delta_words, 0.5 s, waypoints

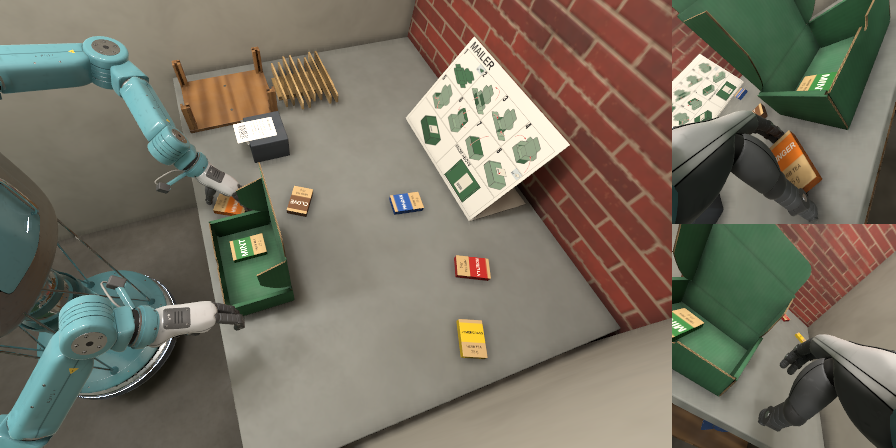R -201 700 169, 17 98 4, 96 -17 21, 66, tips 15 6 124, 22 87 125, 4 87 125. L -251 820 525, 0 100 0, -99 0 15, 96, tips 15 11 123, 21 -103 125, 4 -105 125. Base. Camera 1617, 4 87 50, 100 -5 0

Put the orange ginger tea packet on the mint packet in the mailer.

R right 0 open 1t500500500i500500500m500501500 L up 1 close 29t500486502i500515501m500510500 B500500500
